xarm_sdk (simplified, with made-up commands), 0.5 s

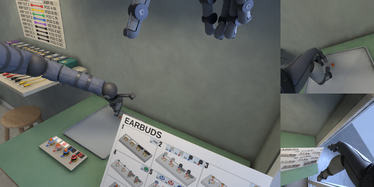R 480 -100 582, 0 0 -100, 100 0 0, 96, tips 15 -12 123, 21 106 124, 4 106 125, -13 107 122, -28 104 102. L 563 475 35, -1 -1 -100, -49 -87 1, 6, tips 17 -32 106, 18 -63 108, 6 -44 74, -10 -40 66, -22 -40 59. Base. Camera 350 -301 618, 34 80 -49, 93 -37 6
right.set_servo_cartesian([480.4, -100.0, 581.8, -180.0, 0.0, 90.0])
right.set_gripper_position(850)
right.move_thumb(14.9, -12.0, 123.1)
right.move_index(21.1, 105.6, 124.2)
right.move_middle(4.0, 106.3, 125.3)
right.move_ring(-12.5, 106.7, 121.6)
right.move_little(-28.2, 104.4, 102.2)
left.set_servo_cartesian([563.1, 474.6, 34.8, 179.4, 0.3, -29.7])
left.set_gripper_position(56)
left.move_thumb(17.3, -31.9, 106.0)
left.move_index(17.7, -62.9, 108.2)
left.move_middle(6.3, -43.6, 74.3)
left.move_ring(-9.6, -40.2, 65.6)
left.move_little(-21.5, -39.6, 59.4)
base.move(0.0, 0.0, 0.0)

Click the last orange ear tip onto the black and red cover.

right.set_servo_cartesian([479.9, -100.2, 582.0, -180.0, 0.0, 90.0])
left.set_servo_cartesian([570.2, 479.0, 25.5, 179.8, 0.1, -29.7])
left.set_gripper_position(54)
left.move_thumb(17.4, -31.8, 106.0)
left.move_index(17.7, -62.6, 108.1)
left.move_middle(6.1, -43.5, 74.5)
left.move_ring(-9.6, -40.1, 65.6)
left.move_little(-21.6, -39.7, 59.1)
base.move(0.0, 0.1, 0.0)
